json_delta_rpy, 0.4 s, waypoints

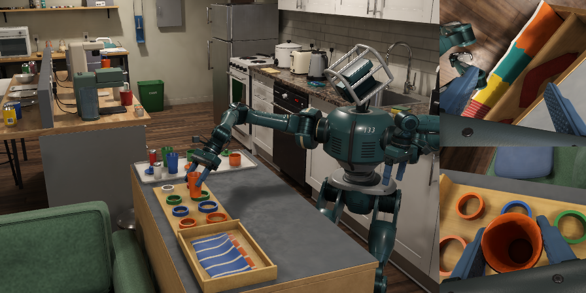R 621 -465 121, 67 -23 -70, -30 -95 2, 57. L 388 204 164, 6 -10 -99, 93 -34 9, 80. Base. Camera 1986 420 811, -82 -46 -32, -48 88 -2

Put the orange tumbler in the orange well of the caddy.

{"right": {"position": {"x": 106.6, "y": 37.8, "z": -12.2}, "rotation": {"roll": 0.1, "pitch": -0.3, "yaw": 3.3}, "grip": 0.46}, "left": {"position": {"x": 0.0, "y": 0.0, "z": -0.1}}, "base": {"forward": 0.1, "left": 0.2, "turn_left": 0.0}}
